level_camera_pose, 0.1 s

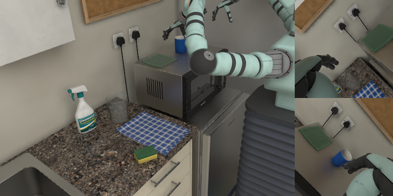R 371 389 1489, 0 100 0, -77 0 64, 81, tips 13 -10 103, 18 89 104, 3 90 105. L 110 406 1226, 2 100 4, 78 1 -62, 81, tips 13 26 94, 18 -105 94, 3 -106 95. Camera 871, -4 49 87, 100 7 0
R593597622500600500423500564081t500500500i500500500m500500500 L527601557502600504578501438081t500500500i500500500m500500500

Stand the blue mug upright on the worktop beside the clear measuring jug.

R593597623500600500423500564081 L529605567507599513580502440081i500504503m500504504
